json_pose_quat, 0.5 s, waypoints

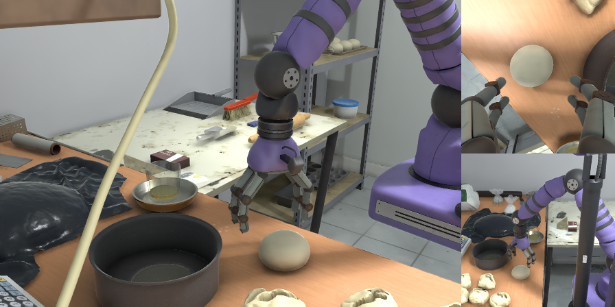R 199 459 77, -2 2 -100, 41 91 1, 104, tips 19 -60 146, 18 60 147, -18 60 147, -18 -60 147. Camera -262 1045 468, 65 -68 -35, -72 -70 1
{"arm": {"position": [0.199, 0.459, 0.077], "rotation": [0.011, -0.208, -0.978, -0.007], "gripper": 0.104, "thumb": [0.019, -0.060, 0.146], "index": [0.018, 0.060, 0.147], "middle": [-0.018, 0.060, 0.147], "ring": [-0.018, -0.060, 0.147]}}

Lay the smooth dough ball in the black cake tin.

{"arm": {"position": [0.165, 0.459, 0.071], "rotation": [0.000, -0.199, -0.980, 0.001], "gripper": 0.105, "index": [0.018, 0.061, 0.147], "middle": [-0.018, 0.061, 0.147], "ring": [-0.018, -0.061, 0.147]}}
